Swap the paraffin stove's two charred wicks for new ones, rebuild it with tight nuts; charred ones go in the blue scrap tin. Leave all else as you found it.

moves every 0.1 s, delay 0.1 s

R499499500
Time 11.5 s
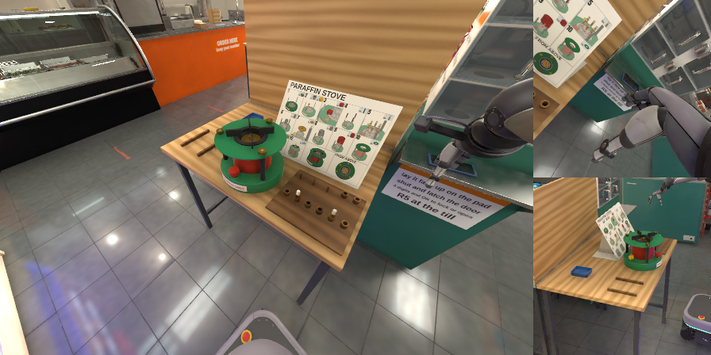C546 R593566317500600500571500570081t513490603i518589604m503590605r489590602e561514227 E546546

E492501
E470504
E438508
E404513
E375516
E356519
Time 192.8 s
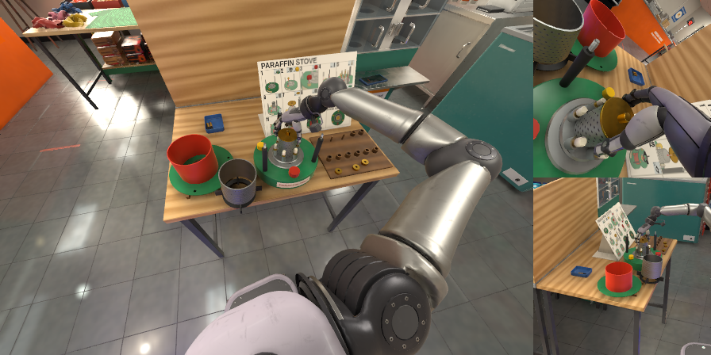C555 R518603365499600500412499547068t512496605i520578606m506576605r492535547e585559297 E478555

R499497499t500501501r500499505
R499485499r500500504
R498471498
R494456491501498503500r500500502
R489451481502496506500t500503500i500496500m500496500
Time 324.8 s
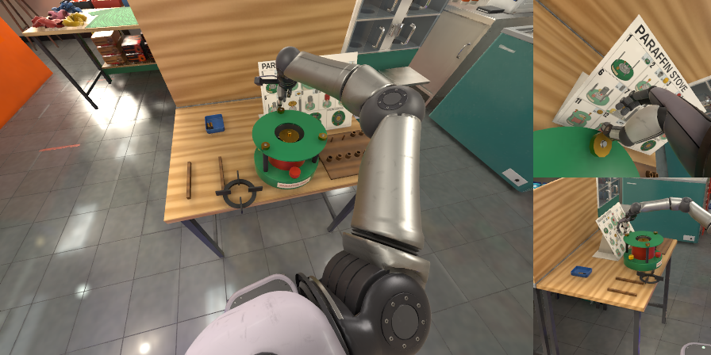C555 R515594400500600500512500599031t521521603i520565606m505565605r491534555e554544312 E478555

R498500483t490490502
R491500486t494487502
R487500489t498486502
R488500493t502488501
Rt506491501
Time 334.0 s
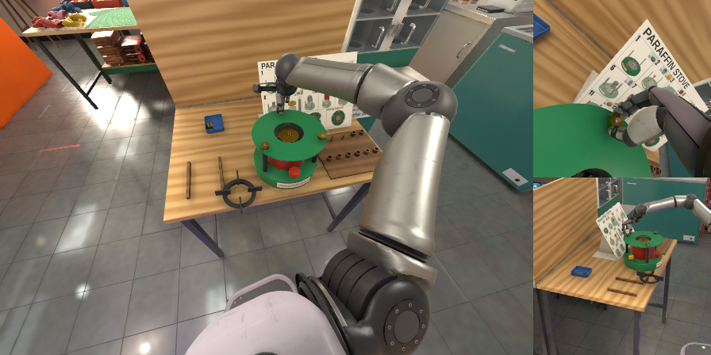C555 R513595391499600500510501600017t509524604i518553606m504553605r491535549e558541309 E478555

R500498498501508500500t511533484r500501498
R500498498500506500500
R500498498500506500500
R500498499500506500500
R500498498500506500500
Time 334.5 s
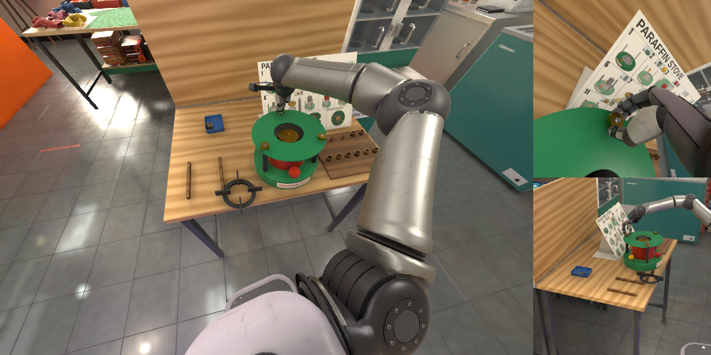C555 R513595391500600500521500598017t509524604i519553606m504553605r491536547e557541309 E478555

R500498498500506500500
R500498498500506500500
R500498498500506500500
R500498498500506500500t512533484
R500498498500506500500
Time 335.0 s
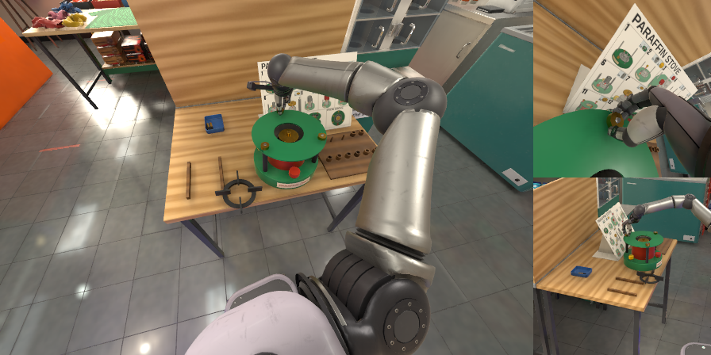C555 R513595391499600500528500596017t509524604i519553606m504553605r491536547e555540310 E478555

R500498498500506499500
R500498498500506499500
R500499498500506499500
R500499498500499500500
hold
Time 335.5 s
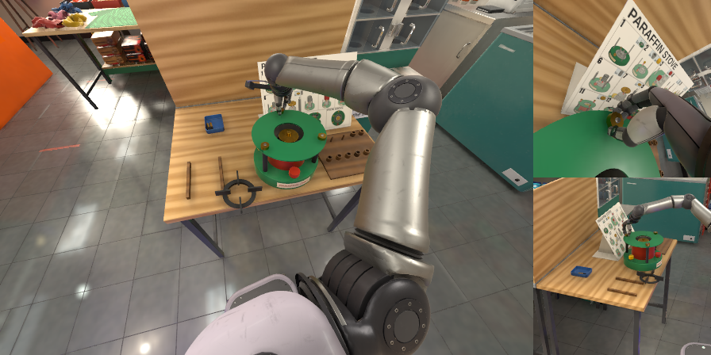C555 R513595391500600500535500594017t510524604i519553606m504553605r491536547e553540310 E478555

hold
hold
R499498498500500500500t512533483i498479491
Rt507518494i499489496m500492496
Rt499500500i499500500m500499500
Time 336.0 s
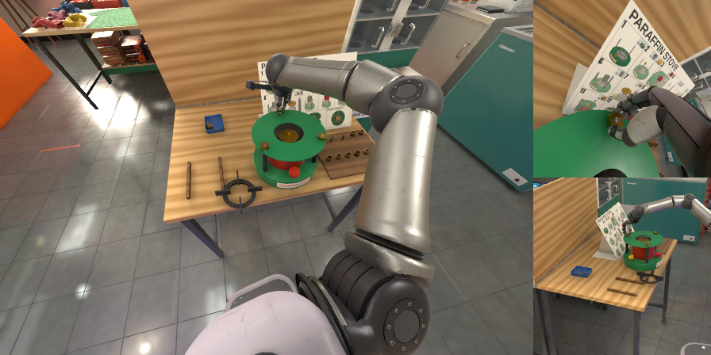C555 R513595391500600500532500595017t510524604i519553606m504553605r491536547e554540310 E478555

R498497499t499498500i498502500m500501500
Rt500497500i498503500m500502500
Rt501497500i499503500m500503500
Rt501493500i499508500m500508500r500499502
Rt502494500i500507499m501509500r500498505
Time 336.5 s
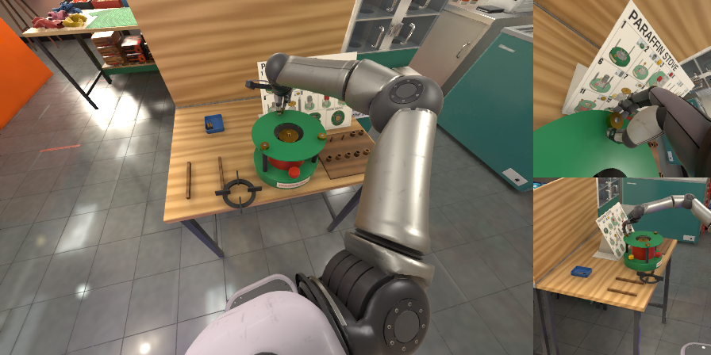C555 R513595391500600500532500595023t510520604i519557606m504556605r491536547e553539310 E478555

R500499499i501505499m501505500r500498506
Rr500499505
Rr500500504
R500497499t501500500
R499485498
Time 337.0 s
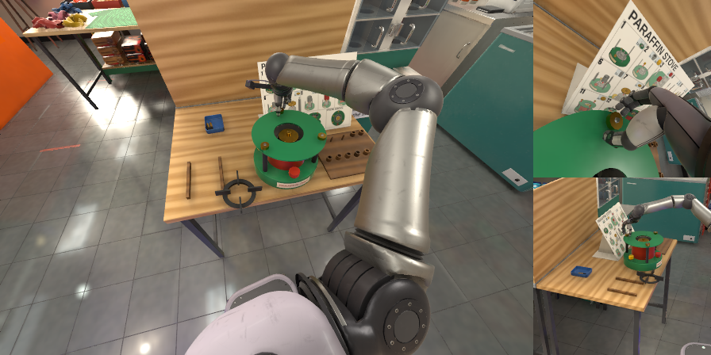C555 R513594391500600500532500595037t512514604i520564605m505564605r491534554e553539310 E478555

R497473494500499500500
R490467478500495500500
R483471460500491500500t500504500i500497500m500496500e519484484
R477482444500487500500i500496500m500495500e526486481
R474492435500485500500t500504500i500496500m500495500e527489481
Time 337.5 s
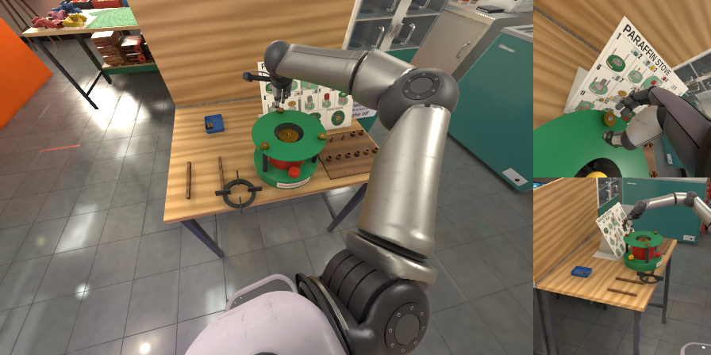C555 R511586386500600500528500596035t513515604i520563605m505563605r491534555e556535307 E478555

R471499431500484500500t500503500i500496500e524491482
R470502430500484500500t500501500i500499500e520492484
R469504429500484500500t501513497i499494499m500494498r500500499e516493486
R470505430500484500500t500502500i500499500m500498500r500500501
R471509430499484500500t501514497i499493499m500493498r500500499
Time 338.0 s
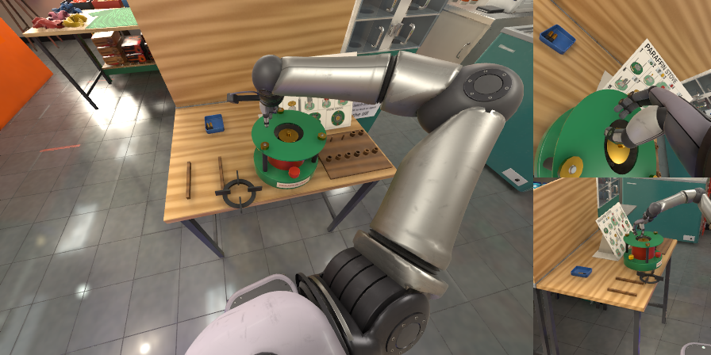C555 R500585361500600501508499600023t513522604i519558605m505557605r491534555e565532300 E478555

R472516433499485500500t499495502i501502501m500503501r500500501
R476531444499487500500
R481548456499490500500e490505510
R486562468499493500500e486512518
R490568476499495500500t500499500e481517523
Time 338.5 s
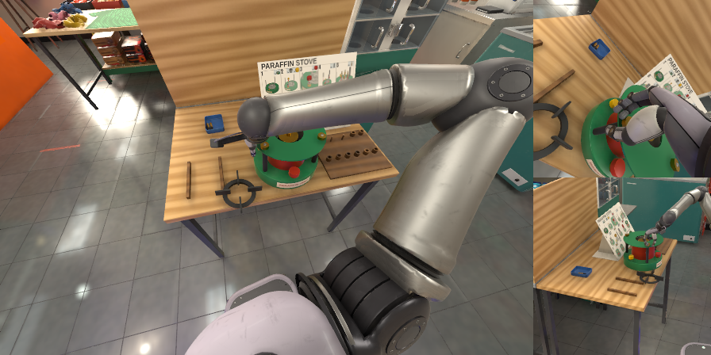C555 R490593337500600501489499599023t512522605i520557605m505557605r491534556e565530299 E478555

R492568483499496500500
R494564487
R496552491500498500500
R498538495
R499522497
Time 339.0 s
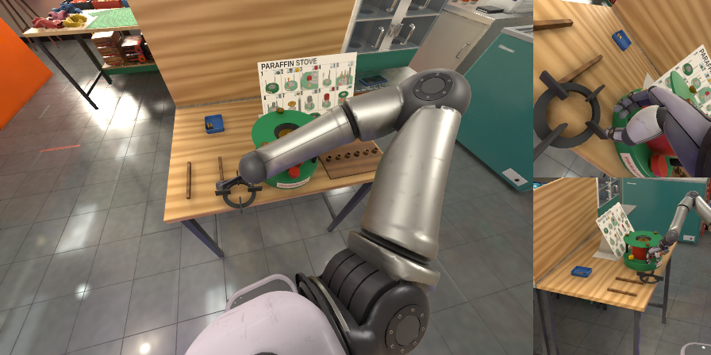C555 R487619330500600500484500599024t512521605i520558606m505557605r491534556e557537307 E478555

hold
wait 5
R499500500
hold
hold
hold
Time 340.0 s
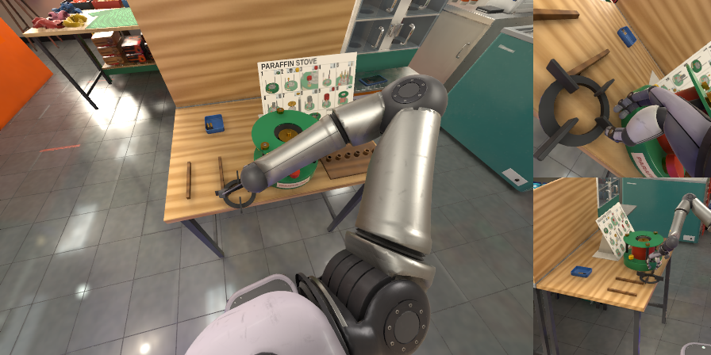C555 R487625330500600500483500599024t512521605i520558606m505557605r491534556e554539310 E478555

R499512501500499500500
R499524502500498500500t500505500i500495500m500496500
R500531502t500506500i500494500m500495500
R500528501i500494500m500495500
R499518500500499500500t500505500i500494500m500495500
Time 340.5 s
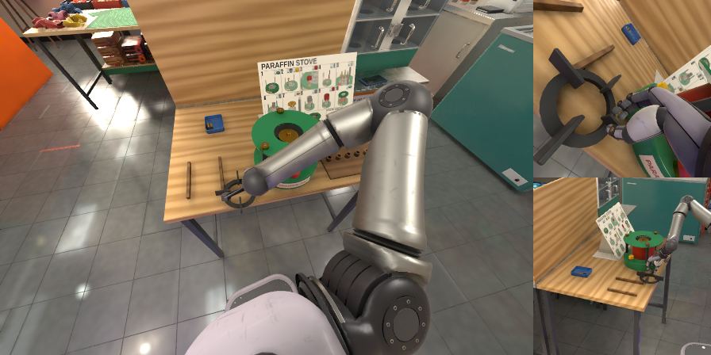C555 R487632331500600500482500598015t512525605i520553606m505554605r491534556e553542312 E478555

Rt500505500i500494500m500495500
Rt500505500i500494500m500495500
Rt500505500i500493500m500495500
Rt500505500i500497500m500495500
Ri499497499m500499500
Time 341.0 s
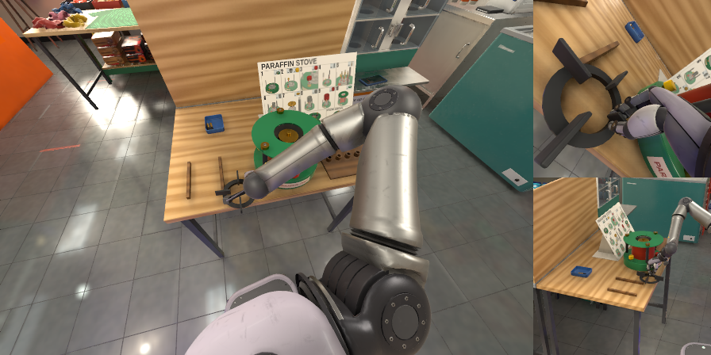C555 R487635331500600500481500598004t512531605i521547607m505547606r491534556e551545313 E478555

Rt502522490i496487494m499491494r500500499
Rt506539475i494478488m499482488r500500497
Rt509547460i492471482m498476482
Rt509545461m499477483
Rt509545462i492471482r500500498
Rm498476483r500500498
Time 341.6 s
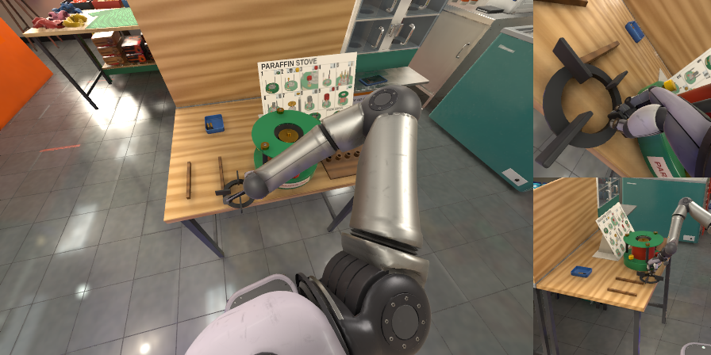C555 R487635331500600500481500598000t513534604i520545606m505545605r491534553e551545313 E478555

R500497499r500500498
R500486499r500500498
R500471499e512486490
R499452499r500501498e518477483
R499438499e522470477
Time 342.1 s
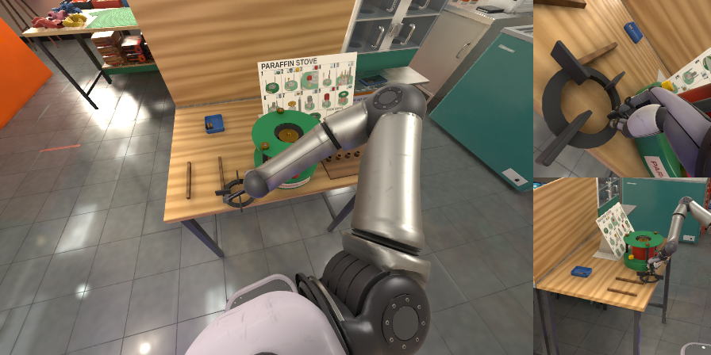C555 R487632331500600500481500598000t513534604i520545606m505545605r491534550e553543312 E478555

R499429500e524469473
R500425500500499500500r500501498e525472472
R501425501500498500500
R503425503500497500500
R507428508500495501500
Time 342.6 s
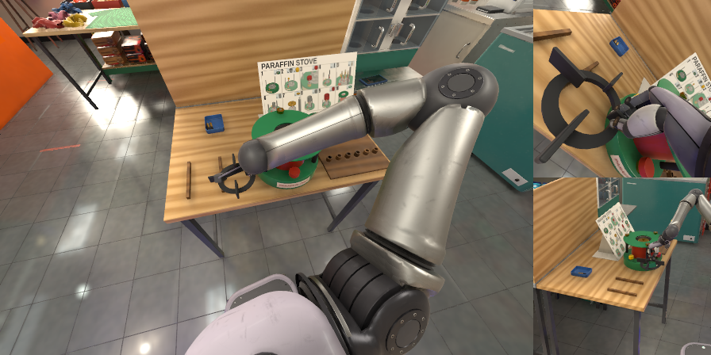C555 R487609331500600500481500598000t513534604i520545606m505545604r491536548e561532302 E478555

R513434514499491501500
R521451524499486501500e537516485
R529470533499481501500
R535485540500478501500
R538493543500476501500
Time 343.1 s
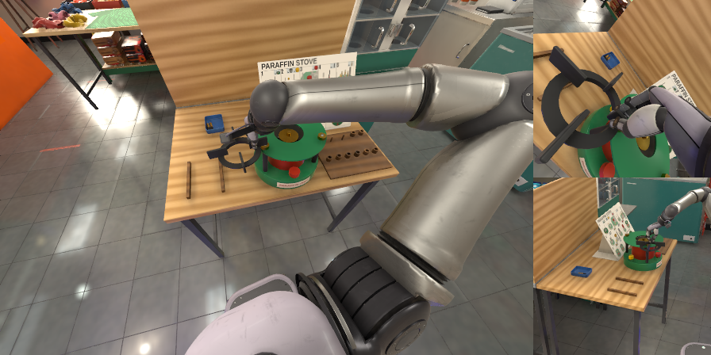C555 R492585337500600499471501596000t513534604i520545606m505545604r491536547e574533295 E478555

R538496543500475501500
R538496543500475501500
R538496543500475502500
R538496544500475502500
R538496544500475501500
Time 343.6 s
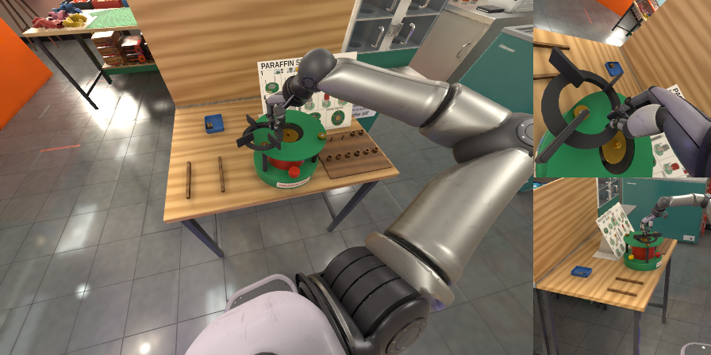C555 R508582355499600498439501579000t513534604i520545606m505545604r491536547e583544293 E478555

R537498543500476501500
R533505537500478501500
R527514531500482501500
R518519520501488501500
R509519510
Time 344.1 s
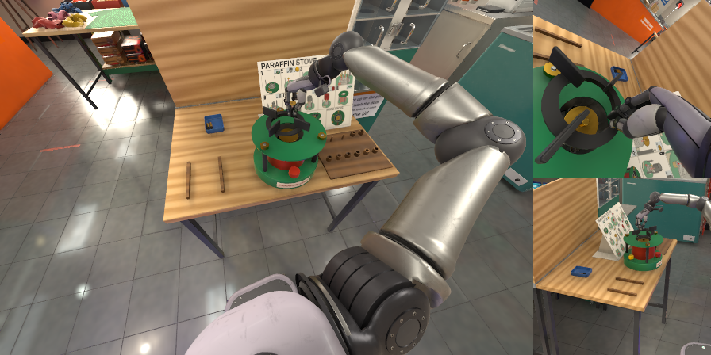C555 R522583371498600496418500557000t513534604i520545606m505545604r491536547e581548298 E478555

R504512503
R501506499500499500500
hold
hold
hold
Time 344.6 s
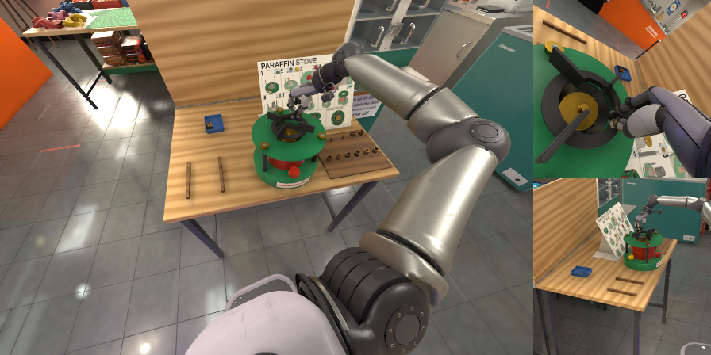C555 R525588374498600497414500552000t513534604i520545606m505545604r491536547e580550299 E478555

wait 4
R499497498
hold
hold
hold
R499499499499500502500t508544463i491471482m498477484
R499500499499499504500
R500503499499499505500
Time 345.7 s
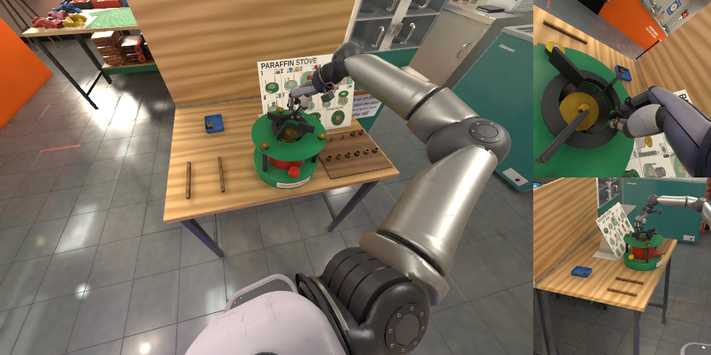C555 R525588374498600497414500552000t513534604i520545606m505545604r491536547e580550299 E478555

R500505499
R500508499500500503500
R499509499
R499511499
R499510499
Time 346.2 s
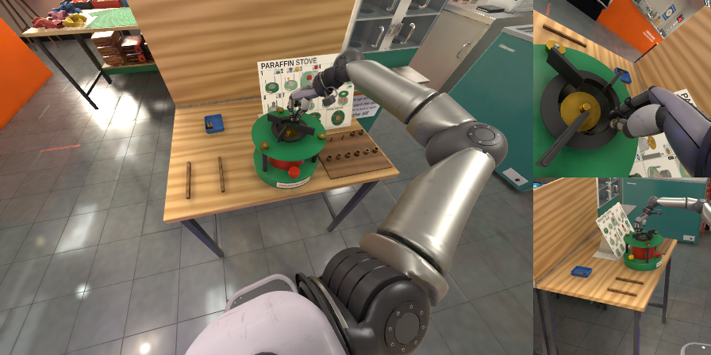C555 R525591374493600496414496551000t512534604i521545606m505545604r491536547e581552299 E478555

R500507499
hold
hold
hold
R499500498t505537476i493477488m498482489
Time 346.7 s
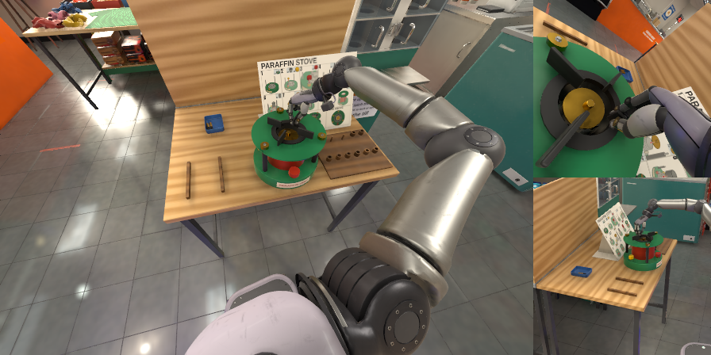C555 R525594374492600496414495551000t512534604i521545606m505545604r491536547e581553299 E478555

Rt501514495i498492497m500493497
Rt500499500i500501500m500501500
Rt500498500i500502500m500502500
Rt500498500i500503500m500503500
Rt500497500i500504500m500504500
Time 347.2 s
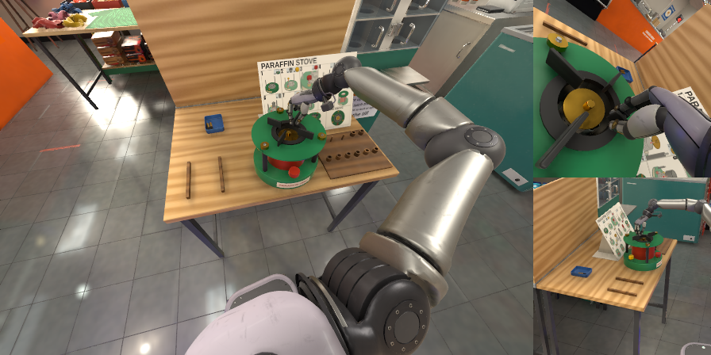C555 R525594374492600496414495551003t512531604i521547606m506547605r491536547e582553299 E478555

Rt501488500i499512499m499512500r500499504
Rt501486500i499510499m499509500r500498505
Rt501487500i499506499m500505500r500498506
Rt500490500r500499505
R500498500
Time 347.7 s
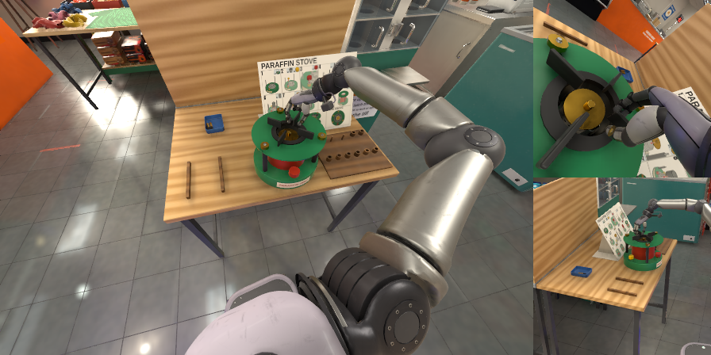C555 R525594374492600496414495551024t513521604i520558605m505558605r491534552e582553299 E478555

R500486500
R500470497t500498500
R504455486501502499500t500503500e507492491
R509448472501504498500t500498500i500507500m500507500e517497482
R517455454501508497500t500489500i500516500m500516500
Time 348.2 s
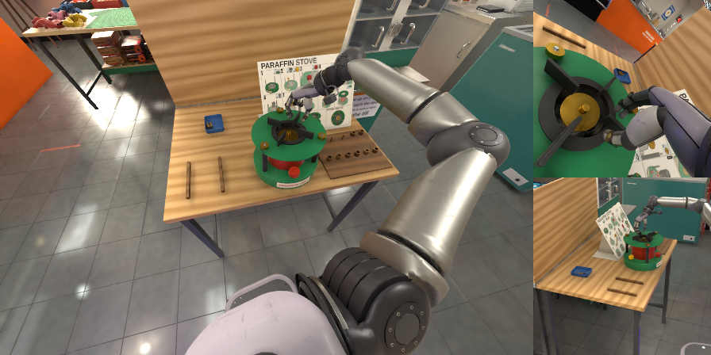C555 R525588373492600496414495551029t513516604i520558605m506558605r491534555e582551298 E478555

R523464441501510497500t500486500i500517500m500517500
R526474433501512496500i500511500
R527478430501512496500t500495500
R526481431501512496500
R524482435501512496500
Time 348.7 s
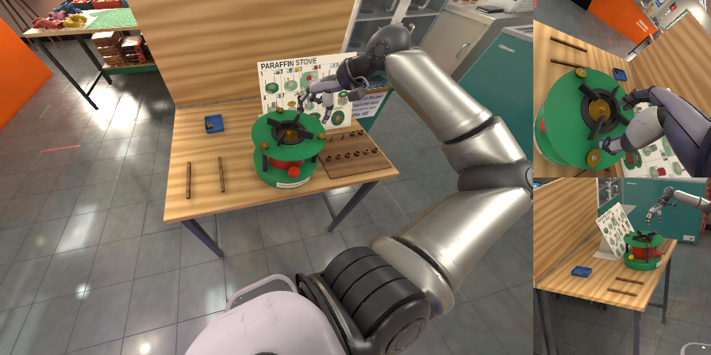C555 R533574352496600499421498562060t513503604i520576605m506576605r491534555e594560285 E478555

R520486447501510496500
R515489461500507497500
R509494477500504498500e504508491
hold
hold
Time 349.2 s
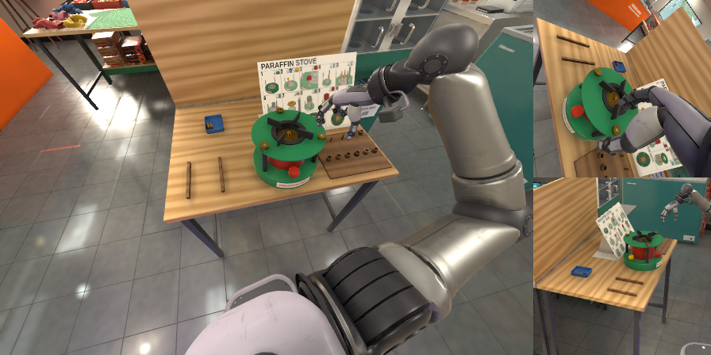C555 R541568333500600501430499571061t513502604i520576605m506576605r491534555e599573278 E478555

hold
hold
hold
hold
hold
